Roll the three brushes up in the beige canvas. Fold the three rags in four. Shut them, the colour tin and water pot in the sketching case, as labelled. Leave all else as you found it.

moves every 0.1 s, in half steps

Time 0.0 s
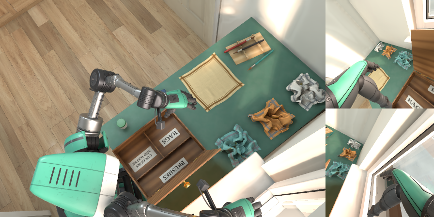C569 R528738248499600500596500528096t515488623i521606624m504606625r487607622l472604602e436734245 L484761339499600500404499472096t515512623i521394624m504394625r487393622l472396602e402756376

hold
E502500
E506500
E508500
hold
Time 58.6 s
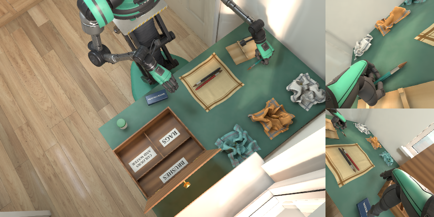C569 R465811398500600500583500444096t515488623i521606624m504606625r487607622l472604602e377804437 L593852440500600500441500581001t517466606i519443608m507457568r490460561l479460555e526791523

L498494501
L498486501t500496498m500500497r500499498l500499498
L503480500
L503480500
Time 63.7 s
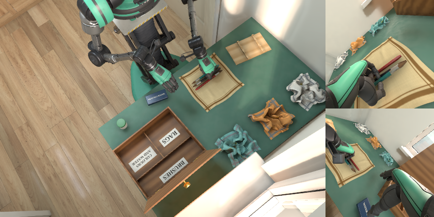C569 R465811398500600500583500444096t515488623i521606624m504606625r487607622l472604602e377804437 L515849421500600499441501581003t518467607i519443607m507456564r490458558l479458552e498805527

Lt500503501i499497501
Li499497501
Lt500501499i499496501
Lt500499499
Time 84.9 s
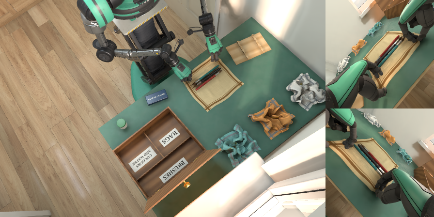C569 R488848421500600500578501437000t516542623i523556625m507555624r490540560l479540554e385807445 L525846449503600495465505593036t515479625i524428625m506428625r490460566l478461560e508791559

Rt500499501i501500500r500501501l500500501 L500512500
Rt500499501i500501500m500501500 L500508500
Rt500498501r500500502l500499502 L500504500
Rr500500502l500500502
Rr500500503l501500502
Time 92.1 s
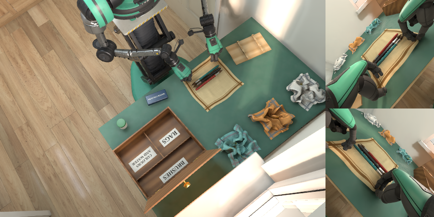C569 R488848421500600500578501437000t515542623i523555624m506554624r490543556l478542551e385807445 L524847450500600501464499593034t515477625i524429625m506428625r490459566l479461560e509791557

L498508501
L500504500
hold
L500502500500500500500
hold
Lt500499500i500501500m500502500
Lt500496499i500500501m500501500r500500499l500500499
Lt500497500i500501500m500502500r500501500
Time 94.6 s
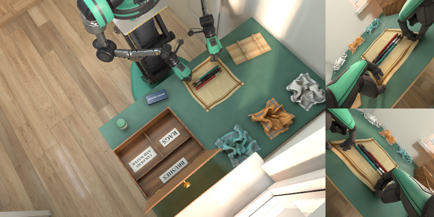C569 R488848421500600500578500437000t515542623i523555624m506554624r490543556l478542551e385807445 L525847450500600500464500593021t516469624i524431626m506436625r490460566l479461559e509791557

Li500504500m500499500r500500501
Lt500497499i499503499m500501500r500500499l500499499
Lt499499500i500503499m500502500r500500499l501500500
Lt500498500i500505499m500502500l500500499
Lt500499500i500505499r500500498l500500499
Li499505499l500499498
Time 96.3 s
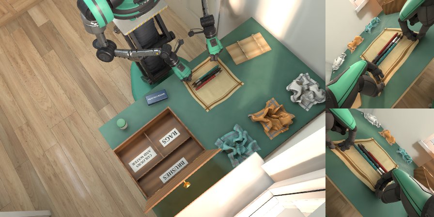C569 R488848421500600500578501437000t515542623i523555624m506554624r490543556l478542551e385807445 L525847450499600502464497593010t516463623i524437625m506440624r490458560l478460554e510792556

Lt500503501i499500500m500499501l500501505
Lt500498500i499503500m500501500r500501503l501501503
Lt500501501i500504500m500501500r500500502l501500501
Lt500498500i500502500r500500501
Lt500501501i500503500m500501501l500500501
Lm500501500
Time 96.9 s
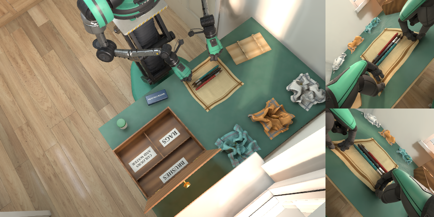C569 R488848421500600500578501437000t515542623i523555624m506554624r490543556l478542551e385807445 L525847449499600502464498593010t515464624i524437626m506440625r490460566l479461559e510792556

Lt500496499i499505499m500502499r500500498l500500499
Lt500499500i500503500m500501500r500500501l501500500
Li500505499r500500501l501500500
Lt500502501i500506499r500500501l500500501
Lt500501500i499506498
Li499507499
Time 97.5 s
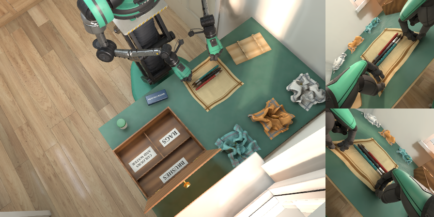C569 R488848421500600500578501437000t515542623i523555624m506554624r490543556l478542551e385807445 L525847449499600502464498593008t515464625i524439626m506442625r490460566l479461560e510792556

Li499506499
Li499505499
Lt500501500
L500498503t500504500i499500498m500497500
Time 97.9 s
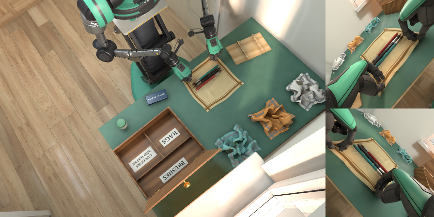C569 R488848421500600500578501437000t515542623i523555624m506554624r490543556l478542551e385807445 L525847449499600502464498593007t515464624i524443626m506442625r490460566l479461560e510792556

L500492503t500501500i500501498m500499500
R501496502 L499486498500502500500t500505500i500494499m500495500
R503494500 L493486495497504500500t500510500i501487501m500491500
R503492500 L491490492497506500500t500511500i500486501m500489500
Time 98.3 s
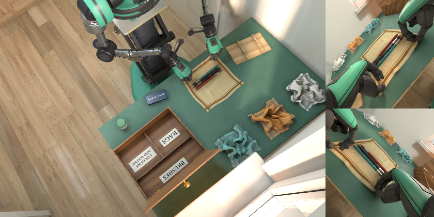C569 R488848421500600500578500437000t515542623i523555624m506554624r490543556l478542551e385807445 L524845449499600502465498594017t515469624i523439624m506437625r490460566l479461560e510791556

R503492500 L489492493499506498500i500490501
R503490500 L489490493499506498500t500504500
R504490499 L489490493499506498500
R503492497 L489492493499506498500
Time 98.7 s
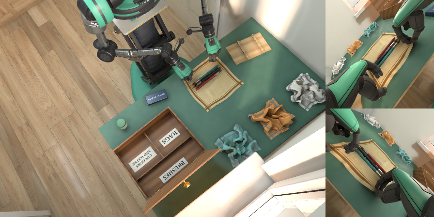C569 R489846421500600500578501437000t515542623i523555624m506554624r490543556l478542551e386807445 L522844448500600501470499595033t515477624i523429625m506429625r490460566l479461560e511791556

R502492499e501498486 L489492493499506498500
R502494499e499498483 L493494495
hold
R501498502
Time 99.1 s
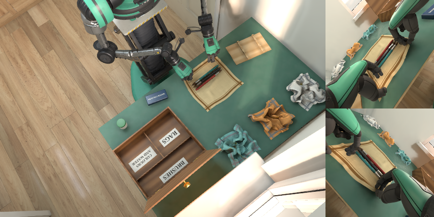C569 R489845420500600500578500437000t515542623i523555624m506554624r490543556l478542551e386806443 L520843447500600500472500596034t515478624i523429625m506429625r490460566l479461560e511791555

hold
hold
hold
R500502500t501506498i499497499m500497499 L510504499501498502500t500497500i500503500m500504500
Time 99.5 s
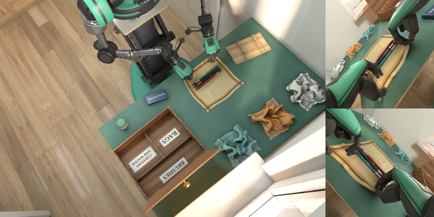C569 R489845421499600500578500437000t515542623i523555624m506554624r490543556l478542551e386806443 L520843447500600500472500596034t515478624i523429625m506429625r490460566l479461560e511791555

R497504500t501507498 L518508500501494502500t500495500i500504500m500505500
R497506500 L526508499501492502500t500495500i500504500m500505500
R497504500i500496499 L526508499501492502500t500496500i500504500m500506500
R498504501t501507497m500496498 L526508499501492502500t500496500i500504500
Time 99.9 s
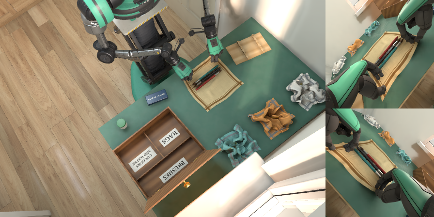C569 R489846421499600500578501437000t516542623i523555625m506554625r490543556l478542551e386806443 L525845447499600501467498594022t515472624i523434625m506436626r490460566l479461560e512791554

R498504501 L524510501501492502500t500496500i500504500
R496504501 L514510501t500497499i500501500m500502499l500500499
R497504500i499496499 L506510501t500493498i500503499m500504498r500499498l500500498
R497504500 L500510500502500499500t500501500i501500500m500501500r500499500l501500500
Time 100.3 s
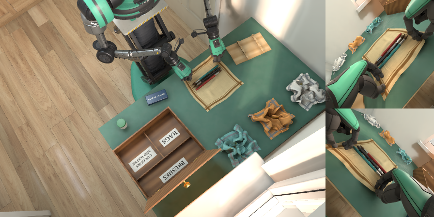C569 R488847421499600500578501437000t516542623i524555625m506553624r490543556l478542551e385806443 L528847447498600502464498593013t515467623i524437625m506440624r490460565l478461559e512792553

R498504501 L497508500t500497500i500502500m500502500r500500499l501500500
R495504504 L495506504t501495499i499503499m500502499r500500497l500499498
R494502508 L494502508t500501501i500501501m500498501r500500501l500500501
R492500509 L493502511m500497501l500500501
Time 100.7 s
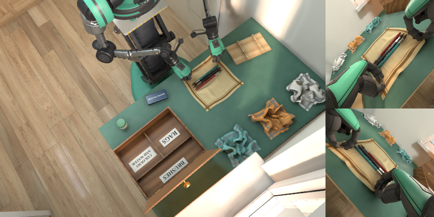C569 R488847422500600500578500437000t516542623i524555625m506553624r490543556l478542551e384806444 L527847448499600502464498593012t516465624i524437626m506440625r490460565l479461559e511792554

R492498512 L492502512r500500502
R493500511 L489504512
R492500509 L489504512i500503499
R492500509 L490504513
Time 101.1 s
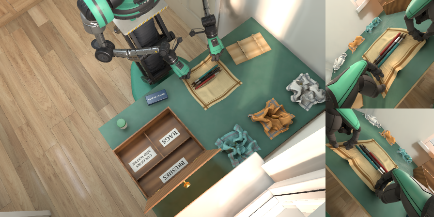C569 R486847424500600500578500437000t516542623i524555625m506553624r490543556l478542551e383807445 L526847450499600502464498593017t515468625i524435626m506437626r490459566l479461560e511791556

R492498509 L490504513i499504498
R493498511 L490504513
R493500511 L492504512i499504499
R493500511 L492502512
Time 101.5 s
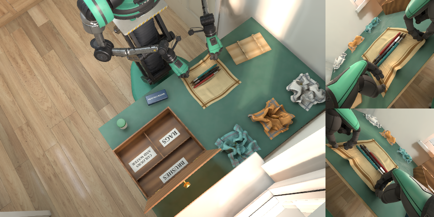C569 R485847426500600500578500437000t516542623i524555625m506553624r490543556l478542551e381807446 L524847452499600502464498593016t515469625i523439625m506436626r490459566l479461560e510790558

R493500511 L492502512i500500501
R492500509 L492502512i500498501m500502500
R492500509 L492502512m500503499
R493498511 L492502512
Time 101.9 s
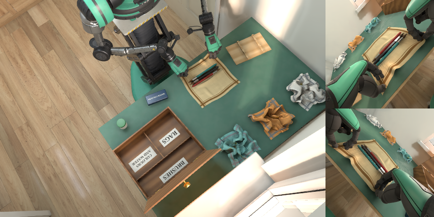C569 R483847428500600500578500437000t516542623i524555625m506553624r490543556l478542551e379807447 L523847454499600502464498593016t515469625i523437626m506438625r490459566l479461560e509790560

R493500511 L491504511i501500499
R492500509 L489504512i501502499m500499500
R492500509 L489504512
R492500509 L490502513
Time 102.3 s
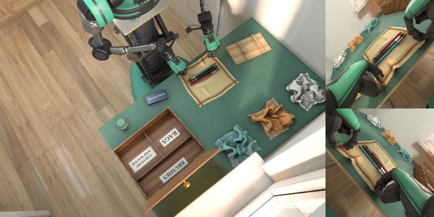C569 R482847430500600500578500437000t516542623i524555625m506553624r490543556l478542551e378806448 L522847456499600502464498593017t515469625i524435626m506437625r490459566l479461560e508789562

R492500509 L492502512i500504499
R495498507 Li499504499
hold
L498502501i499504499
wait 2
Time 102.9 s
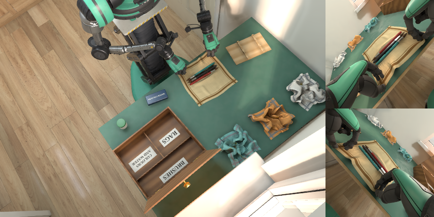C569 R481847431500600500578501437000t516542623i524555625m506553624r490543556l478542551e377806449 L521847457499600502464498593016t515469625i524438625m506437625r490459566l479461560e508788563

L500502500504500505500
L500502500508500506500
R497500500 L497502503i499500500m500501500
R493500498 L494502505i500499501
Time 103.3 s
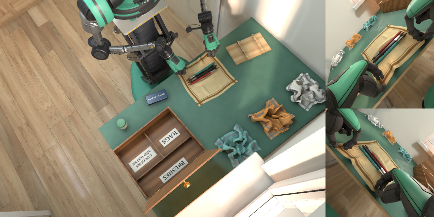C569 R481847431499600500578501437000t516542623i524555625m506553624r490543556l478542551e377806449 L521847457496600505464494593015t515469625i523440624m506437625r490459566l479461560e509788562

R489500499 L490504506i500498501m500501501
R490498501 L490504506
R490498501 L488504507i501498500
R492498499 L488504507m500502500
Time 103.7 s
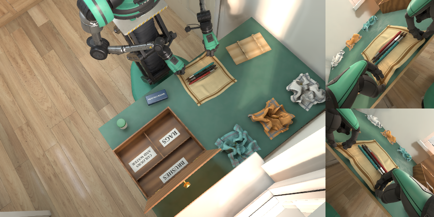C569 R479847431500600500578500437000t516542623i524555625m506553624r490543556l478542551e375806449 L519847458496600505464494593016t515469625i523438625m506437626r490459566l479461560e508788563

R490500498 L488504507
R492500499 L488504507
R492500499 L488504507
R492498499 L490504506
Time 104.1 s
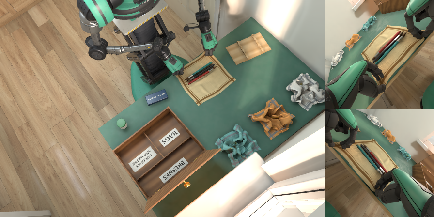C569 R477847431500600500578501437000t516542623i524555625m506553624r490543556l478542551e373806449 L518847459496600505464494593016t515469625i524437625m506437626r490459566l479461560e507788564

R490498501 L490504506
R490498501 L488504507
R492500499 L488504507
R490500498 L488504507i499501501
